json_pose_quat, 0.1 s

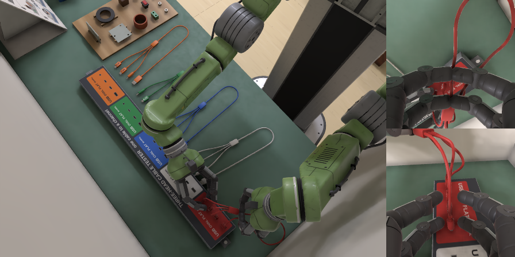R 609 -24 64, 28 85 -45, 95 -30 2, 16, tips 18 -16 147, 18 16 147, -18 16 147, -18 -16 146. L 582 79 122, 9 -15 -98, 86 52 0, 0, tips 18 7 132, 18 -4 132, -18 -6 132, -18 6 132. Base. Camera 782 -5 980, -32 -17 -93, -61 79 6
{"right": {"position": [0.609, -0.024, 0.064], "rotation": [0.304, -0.685, -0.507, -0.427], "gripper": 0.016, "thumb": [0.018, -0.016, 0.147], "index": [0.018, 0.016, 0.147], "middle": [-0.018, 0.016, 0.147], "ring": [-0.018, -0.016, 0.146]}, "left": {"position": [0.582, 0.079, 0.122], "rotation": [0.078, 0.489, 0.868, -0.042], "gripper": 0.000, "thumb": [0.018, 0.007, 0.132], "index": [0.018, -0.004, 0.132], "middle": [-0.018, -0.006, 0.132], "ring": [-0.018, 0.006, 0.132]}, "base": [0.000, 0.000, 0.000]}

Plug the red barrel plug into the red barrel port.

{"right": {"position": [0.610, -0.025, 0.068], "gripper": 0.017, "thumb": [0.019, -0.016, 0.147], "index": [0.018, 0.017, 0.147], "middle": [-0.018, 0.016, 0.146]}, "left": {"position": [0.582, 0.079, 0.121], "rotation": [0.077, 0.489, 0.868, -0.041], "thumb": [0.019, -0.021, 0.104], "index": [0.018, 0.033, 0.089], "middle": [-0.018, 0.034, 0.089], "ring": [-0.018, -0.032, 0.089]}}
